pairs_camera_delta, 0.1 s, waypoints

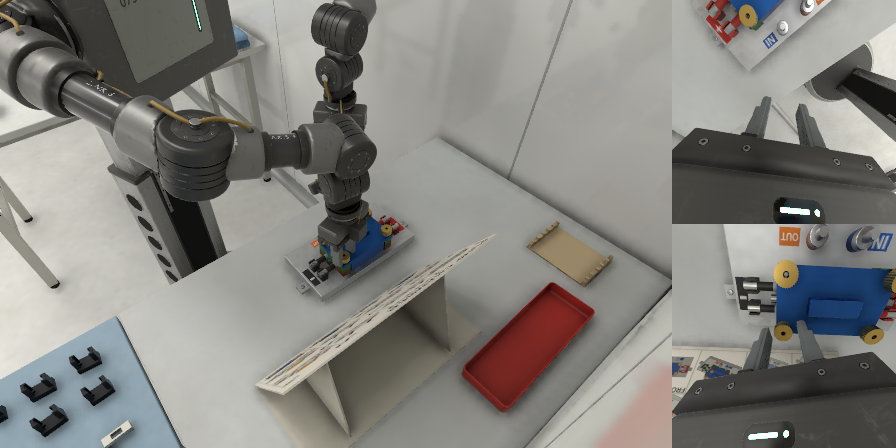R 17 62 913, 2 68 73, 59 -60 54, 36. L 12 -167 1008, 2 68 73, -98 -12 14, 36. Base. Camera 797, -2 -68 -73

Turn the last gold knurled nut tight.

R: position x=-1 y=-31 z=-34 rotation rx=-0.1 ry=+0.0 rz=+0.1 | L: position x=+0 y=+0 z=+0 rotation rx=-0.1 ry=-0.3 rz=-0.3 | base forward=+0 left=+0 turn_left=+0.0
